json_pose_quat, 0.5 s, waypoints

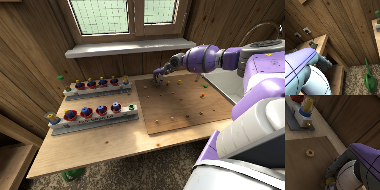R 484 -524 42, 0 0 -100, 100 0 0, 6, tips 15 35 125, 25 55 126, 6 56 126, -10 41 64. L 399 361 341, 0 0 -100, -100 0 0, 96, tips 15 12 123, 21 -106 124, 4 -106 125, -13 -107 122. Base. Head -44 44. Camera 146 -57 476, 52 -50 -70, -69 -72 0
{"right": {"position": [0.484, -0.524, 0.042], "rotation": [0.000, 0.708, 0.706, -0.001], "gripper": 0.006, "thumb": [0.015, 0.035, 0.125], "index": [0.025, 0.055, 0.126], "middle": [0.006, 0.056, 0.126], "ring": [-0.010, 0.041, 0.064]}, "left": {"position": [0.399, 0.361, 0.341], "rotation": [0.001, 0.707, -0.707, 0.000], "gripper": 0.096, "thumb": [0.015, 0.012, 0.123], "index": [0.021, -0.106, 0.124], "middle": [0.004, -0.106, 0.125], "ring": [-0.013, -0.107, 0.122]}, "base": [0.000, 0.000, 0.000], "head": [-0.765, 0.769]}

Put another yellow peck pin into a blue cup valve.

{"right": {"position": [0.488, -0.489, 0.094], "gripper": 0.000, "thumb": [0.016, 0.044, 0.122], "index": [0.023, 0.050, 0.124], "middle": [0.006, 0.052, 0.123], "ring": [-0.010, 0.041, 0.058]}}
